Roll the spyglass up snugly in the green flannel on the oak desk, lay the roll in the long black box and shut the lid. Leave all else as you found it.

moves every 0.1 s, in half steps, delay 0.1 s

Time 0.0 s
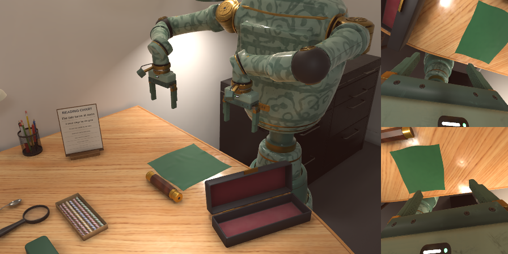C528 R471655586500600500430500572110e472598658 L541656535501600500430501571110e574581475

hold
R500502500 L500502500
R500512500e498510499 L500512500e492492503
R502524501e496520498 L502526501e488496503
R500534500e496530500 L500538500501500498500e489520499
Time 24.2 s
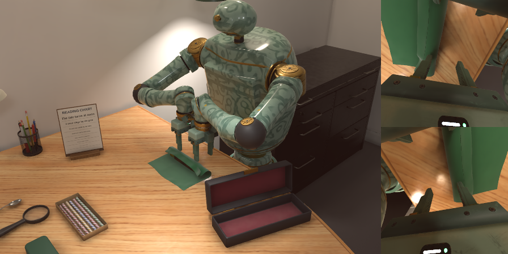C528 R491701579500600501421500439058e446664632 L509701557500600500579500562057e543640494

R473506478 L473506478
R477512483500500500496e511518505 L476512480500500500496
R484516488e513524506 L484518488
R492520494499500502495e512522508 L492520494499500502495
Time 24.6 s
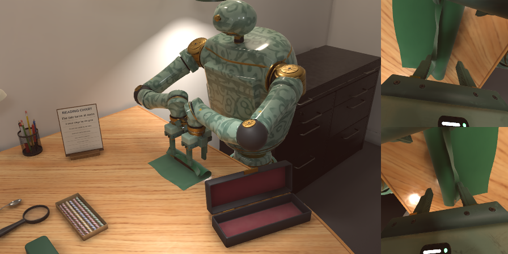C528 R485703574501600501421501439054e447666632 L503703552500600500579500562054e544641493

R497520496e510518507 L496518498
R501518498 L498516499
R500512500 L502512501
R500506500498500499483 L502506501500500500483
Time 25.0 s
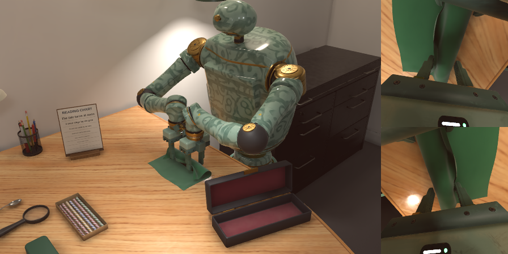C528 R484708573500600501421500439049e449670633 L501708551500600500579500562049e544644494

R500500500502500496500 L500500500502500496500
R500498500505500494500 L500498500505500494500
R498496499512500484500 L498496499514500484500
R498494499521500474500 L496496498521500474500
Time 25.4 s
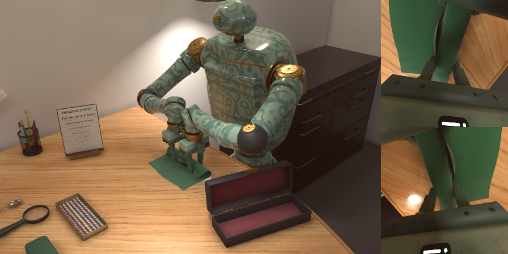C528 R483709573503600502421504439040e450670633 L501708551502600502579497562040e545645494

R495496497527498466490 L495496496525500465500
R495496496530498461500 L495494496530500461500
R495496496529500463500e500486471 L495496496530500464500
R495498497526500468500 L495498497526500468500
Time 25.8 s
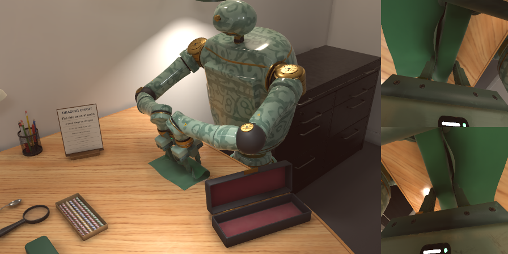C528 R483708572527594521426535442040e448666629 L500708551527594521574466559040e542645495

R498498499517500479500 L498500499517500477500
R500498500507500490510 L500500500510500489500
R500498500504500495507
R498498499499500502500
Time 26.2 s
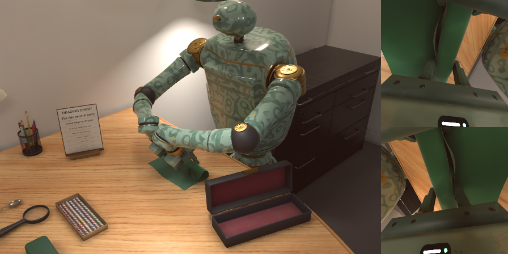C528 R482707571543584533434554448050e448664624 L499708550543584535565445552040e539646498

R496494498483500521504
R496490498468500540514e496512531
R500494500461500550500e501522536
R504500502456500555500
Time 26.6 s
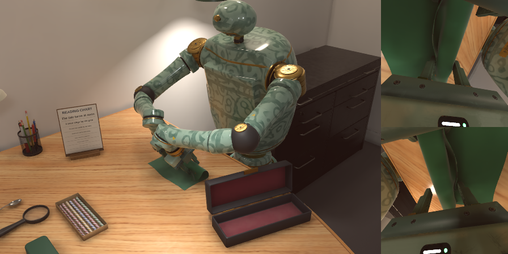C528 R481706571529593523427537443062e448664627 L499708550543584535565445552040e539646498

R502508501458500551500
R500510500464500543488e518532524
R500506500477500529500e516526514
R500502500488500516482 L500500500500500500510
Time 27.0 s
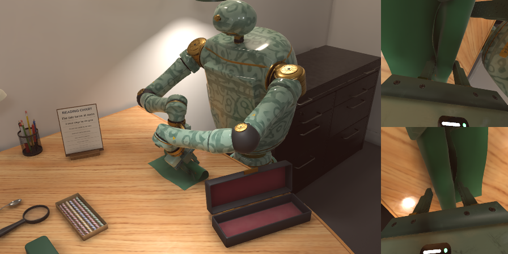C528 R481708571491599493422489439050e450671634 L499708550543584534565445552040e539646498

L500498500500502500508
R500500500503500499500 L498496499496502503500
R496500498518500480500 L494492495483500521504
R495500497532500460500 L491488491468498540514
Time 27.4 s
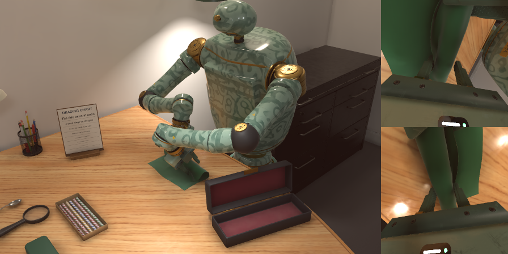C528 R481708571485598488423481439041e451672635 L499707550542584533566446552048e539646499

R495500496539500450500 L493494492459500549500e526486477
R495498496544500445500 L494500495456500555500
R495498496540500448500e499478460 L493506497460500552500
R495500496534500456500 L494510495465500546488
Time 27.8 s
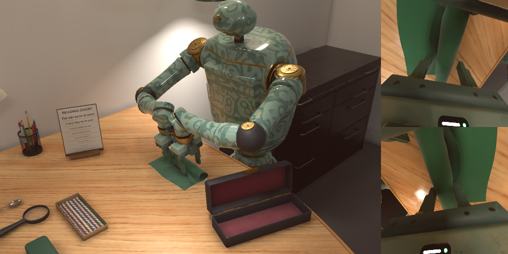C528 R480708570521596517424527441041e448666629 L497706548509599506578489562062e543643494

R496500498523500471500 L495506497477500529500
R498500499511500485510 L496502498489500515482
R500498500504500495508 L498500499495500506500
R500496500 L500500500
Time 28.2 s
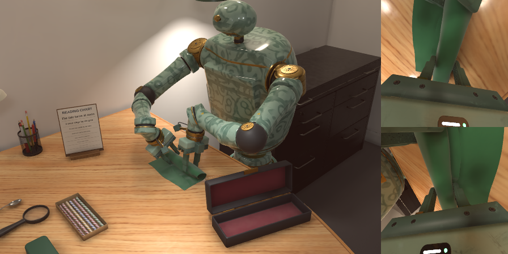C528 R479707569543584533434555448043e449663622 L496708547485598488577519561040e543643494

hold
hold
hold
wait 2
R495494497483500521504 L499502497515500478500
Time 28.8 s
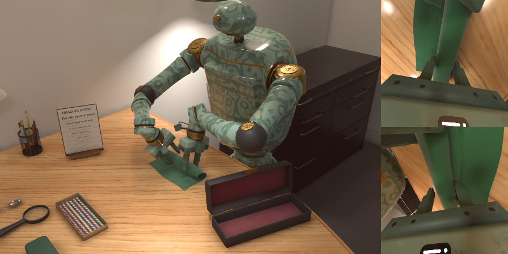C528 R479707569543583534434555449048e449662622 L496708547484598487577521561040e543643494

R492490494467500542514e495514533 L496502494531500457500
R492494494460500552500e502524538 L494502495542500449500
R494500493456500555500e505530536 L493500497545500446500
R494508493458500551500e511536534 L495498497542500449500
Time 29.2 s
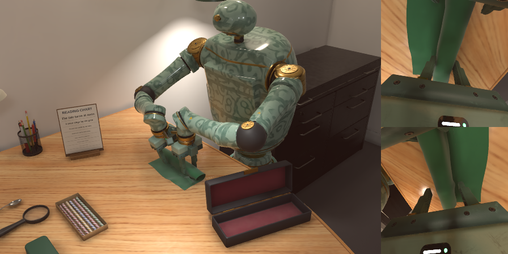C528 R477706568519597515424524440062e448665628 L495708546510599507578487562040e543643495

R494512495464500543488e518538528 L495498497536500457500
R495506496477500529500e516526518 L496500498523500471500
R499500497488500516470 L500500500512502484510
L503500499503502493508
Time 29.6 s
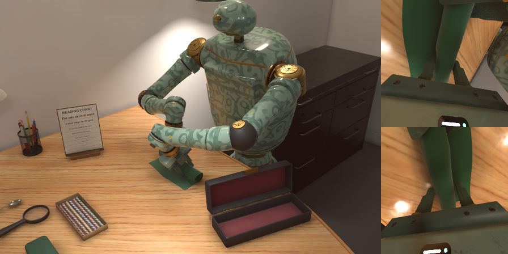C528 R476708567487599490422484439050e451672634 L494707546540586533567448553040e537644500

R499500502501500498500 L499498497497500501500
R496502500517500479500 L494492493483500521504
R495502497532500460500 L493488492468500540514
R495500496541500451490 L492494494458500551500e534488470
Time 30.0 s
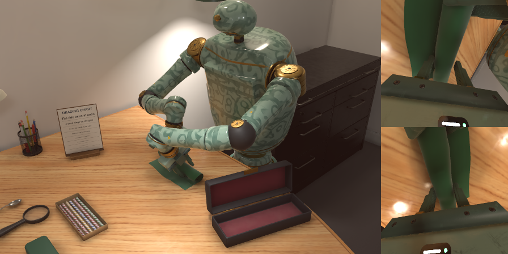C528 R475708567491599493422488439040e450671633 L493707545537588530569452554048e537643499

R495498496543500447500 L492500494456500555500
R495498496540500448500e502472450 L494506495460500552500
R495498496535500454500 L494510495465500546488
R497500496523500471500 L495508497477500529500
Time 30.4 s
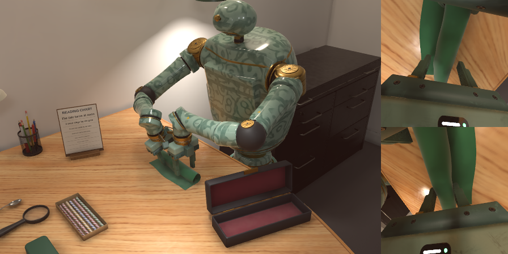C528 R474708565530592524427538443040e449663623 L492707543499600499579501562062e543642494

R498500499511500485510 L496502498488500516470
R497498501504500495508
R497498501498500504500 L502500501501500498500
R495494497483500521503 L499500497515500478500
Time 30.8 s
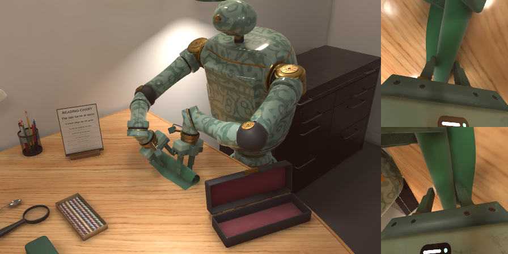C528 R473707565544583534434555448049e450660618 L491708543484598487577521561040e544643494

R490490493470500541514 L495500496530500459500
R493494492460500552500e497530543 L494500495540500448490
R494500493456500555500e506544547 L494498495544500445500
R494508495458502551500 L495496497541500451500
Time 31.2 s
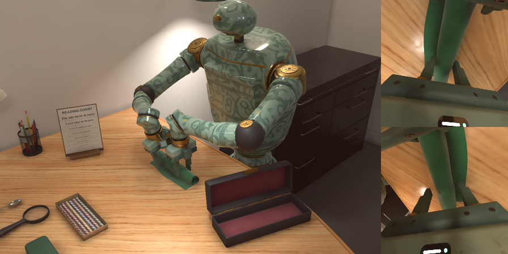C528 R472706564519597516424525440062e448664625 L490708542511599507578487562040e541642495

R494510495464500543488 L496496500536500457500
R495506496476500528500 L497498501524500472500
R496502498488500516482 L498498499513500486510
R500500500 L499496497505500494508
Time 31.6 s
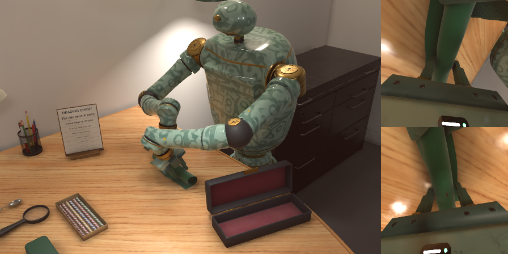C528 R470708562488599490422484439050e451672632 L489708541541586532567448553040e533644502

R500498500499500502500
L500498500
L500498500
hold
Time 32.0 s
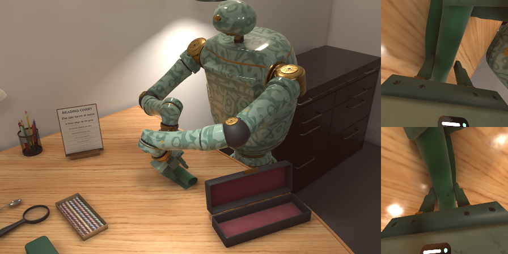C528 R470708562484598488423480440041e451672633 L488707541543583534566445552048e532644503

hold
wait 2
R498500499516500481500 L497494496483500521504
R495500497532500460500 L492490494467500542514
R494500495542500449500e494462453 L491492491458498551500e542486462
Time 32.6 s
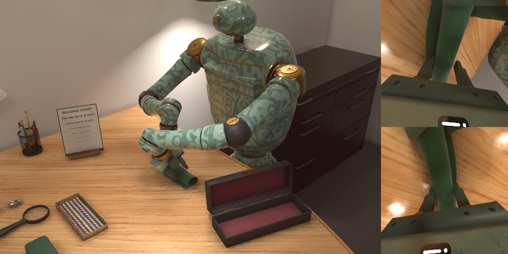C528 R470708562490599492422488439041e451671631 L488707541538588530569452554051e534643501

R495498496544500445500e500462445 L492500494456498555500
R495496496540500448500 L494506495460500552500
R495498496534500456500 L494510495465500546488
R496498498523500471500 L495506497477500531500
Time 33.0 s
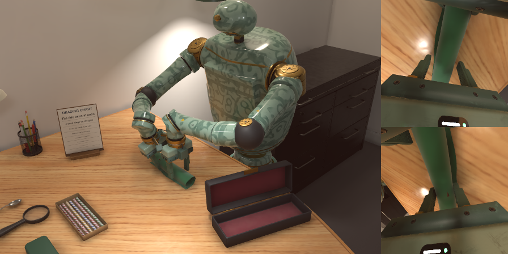C528 R469708561530592524427538443041e450662620 L486707539499600499578501562062e542641495

R498498499511500485510 L498502499489500515472
R500498500504500495507 L500500500495500506500
R498496499498500504506 L500500500501500498500
R493494497483500521500 L497500496515502478500
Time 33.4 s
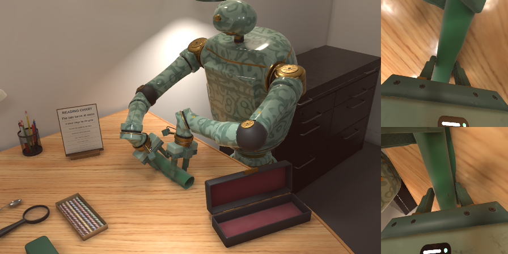C528 R468707561543583534434555449050e451658613 L485708539484598488576520561041e543642494

R490490493469500538509 L495500496530502459500
R492494494459500549500 L494500495540500448500
R494500495456500555500 L494500495544500445500
R494506495458500551500 L495498497541500451500
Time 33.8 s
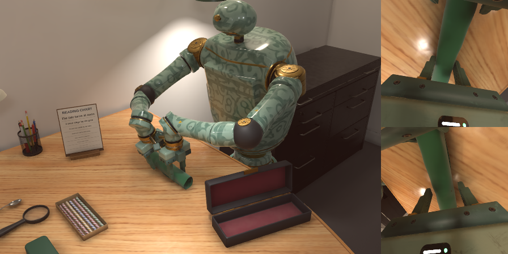C528 R466706559520597516424525440062e449662622 L484708538511599508578487562041e539641496

R494510493463500545488 L496498498536500457500
R497506496477500531500 L498500499523500471500
R498502499488500516481 L500500500511500485510
L500498500503500493507
